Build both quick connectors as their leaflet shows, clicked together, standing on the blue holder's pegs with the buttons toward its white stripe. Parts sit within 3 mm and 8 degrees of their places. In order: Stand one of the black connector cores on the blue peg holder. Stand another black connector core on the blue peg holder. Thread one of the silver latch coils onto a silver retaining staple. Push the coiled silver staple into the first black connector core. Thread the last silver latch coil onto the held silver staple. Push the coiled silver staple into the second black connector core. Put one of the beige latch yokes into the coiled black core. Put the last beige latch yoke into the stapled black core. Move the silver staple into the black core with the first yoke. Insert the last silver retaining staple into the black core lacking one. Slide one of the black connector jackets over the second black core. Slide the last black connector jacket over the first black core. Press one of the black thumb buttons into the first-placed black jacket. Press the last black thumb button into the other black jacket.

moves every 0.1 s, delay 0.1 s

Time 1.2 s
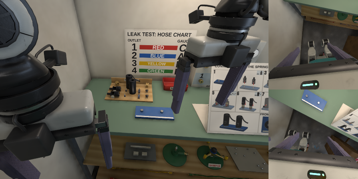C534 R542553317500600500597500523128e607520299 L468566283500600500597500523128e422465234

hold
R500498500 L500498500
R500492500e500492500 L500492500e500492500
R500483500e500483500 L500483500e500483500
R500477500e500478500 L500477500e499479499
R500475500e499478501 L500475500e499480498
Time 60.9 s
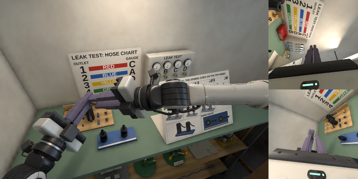C535 R464569338414537535542590508025e598544310 L461567346530484594458409498004e427617220

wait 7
R499500501
hold
hold
hold
hold
R500500500
hold
hold
L500500500500500500514
L500500500500500500509
hold
hold
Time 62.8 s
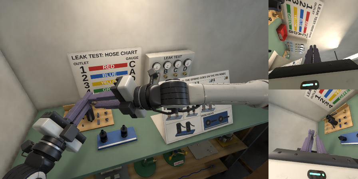C535 R464569339414537535542590508025e597544310 L461567346530484594458409498012e427617220

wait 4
L500500500500500500497
hold
L500500500500500500496
hold
L500500500500500500497
hold
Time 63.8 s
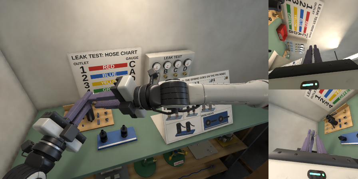C535 R464569339414537535542590508025e597544310 L461567346530484594458409498004e427617220

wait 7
R501500499
hold
hold
R500500500
hold
hold
hold
hold
hold
hold
R500500501
hold
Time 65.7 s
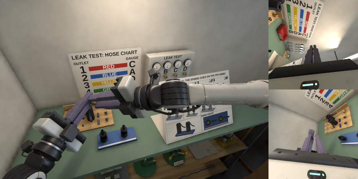C535 R464569338414537535542590508025e597544310 L461567346530484594458409498004e427617220

hold
R500500500
L500499500500500500509
hold
hold
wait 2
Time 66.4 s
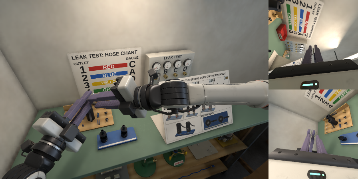C535 R464569338414537535542590508025e597544310 L461567346530484594458409498013e427617220

hold
L491505496
L483509492e477496485
L479511491e472493483
L479510493500500500511e473492485
L487507498498501502500
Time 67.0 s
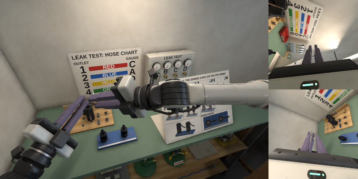C535 R464569338414537535542590508025e598544310 L453571343530484594458409498013e416615214

L499501504495502504500
L512494512491504506500
R501502500500500499500 L522489518488506507500
R506511501502500496500 L527487522487508509500
R513522501504500492500 L529487524486509510500
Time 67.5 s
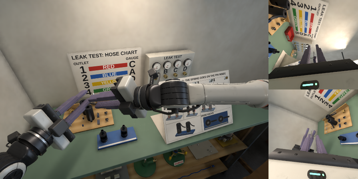C535 R465570339414538535543590508025e597544310 L458569349538501593468406514024e412612226

R520534501505500488500 L529487526488510510500
R525543501505500485500e506498496 L529488527491512510500
R525546500505499483500e503495498 L526493527496514510500
R523544499504499482500 L521498525501515509500
R521541498504500482500 L515503519506515508500
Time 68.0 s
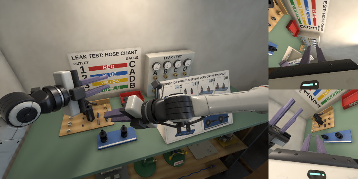C535 R478593339428557539567572517025e600543308 L474563365556524579494406533024e407594261

R519537498505500483500 L510506513510514508500
R516534498506500483500 L506508509512512507500
R514531499507500483500 L505510506512512507500
R513528500508501484500 L504511504512511508500
R512527500508501484500e477501511 L504512502513511508500
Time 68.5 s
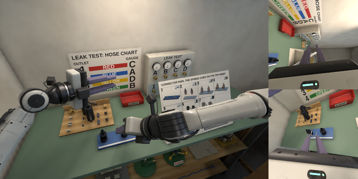C535 R487612338449572548586545524025e594545312 L479568369571518568514402512024e405591263

R511525500508501484500 L503512500513510508500
R510522502508501484500 L502512499513510509500
R510521501508501484500 L502513497513510509500
R509520501509501485500 L503513496513510509500
R508518501509501486500 L503514496513509510500
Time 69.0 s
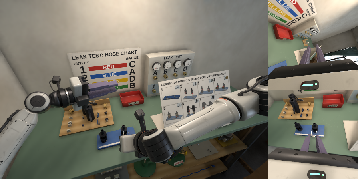C535 R492623338470575559595517528025e582546316 L480574369580515558528405486024e406591263

R506516502507501488500 L503514495513509510500
R502512507504501493500 L502515495513509510500
R499509511502500497500 L501515495512509510500
R499506508 L502514494512509511500
L502514493513509511500
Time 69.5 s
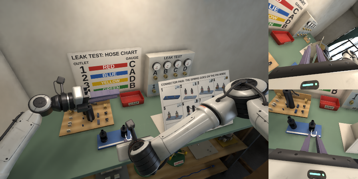C535 R493630342482573566596500527025e571550319 L481583366587519547541420456024e408592264

L502514493512509511500
L502515493512508511500
L502515493512508511500
L501516493512508511500
L501514492512508511500
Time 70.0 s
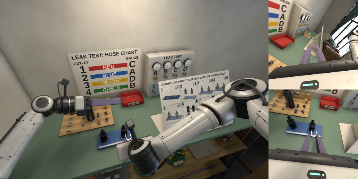C535 R493630342481573566596500528025e571550319 L482591362589527538546443432024e409591265

L502515492511508512500
L501515492512508512500
L501515492512508512500
L501515492511508512500
L501514492511507512500
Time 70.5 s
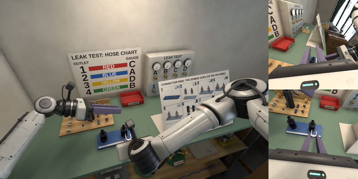C535 R493630342481573566596500528025e571550319 L483599357587539532544471415024e407590265

L502514492511507511500
L501514493510507511500
L500512494509506510500
L501512494508505509500
L505514497505504506500
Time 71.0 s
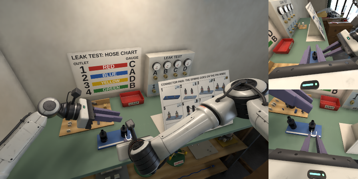C535 R493630342481573566596500528025e571550319 L483605354582549530537494407024e406590264

L510517501503502504500
L512518504
L511516504
L507510502
hold
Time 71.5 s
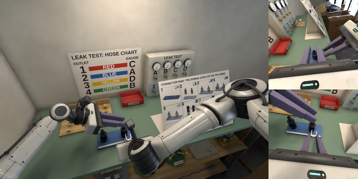C535 R493630342481573566596500528025e571550319 L489614354580552530535500406024e410592265

hold
hold
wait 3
L500503500500504500500
L500506499500508500500
L500508499500507500500
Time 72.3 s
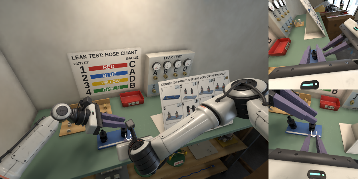C535 R493630342481573566596500528025e571550319 L489615354581552526531500405024e411592265

L500511500500504500500
L500511500
L500510500
L500507500
hold
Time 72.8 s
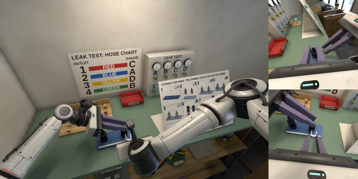C535 R493630342481573566596500528025e571550319 L489620354583551522526500403024e413592267

hold
L500500500500500500493
hold
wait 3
L500500500500500500493
hold
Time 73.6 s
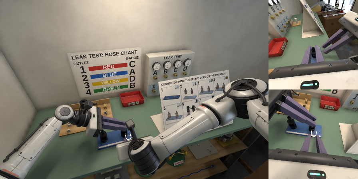C535 R493630342481573566596500528025e571550319 L489621354583551522526500403013e413592267

L500500500500500500496
hold
L500500500500500500496
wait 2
R499500503498497500500
R499500506496493499500
R499499508495491499500
R499499508495491499500
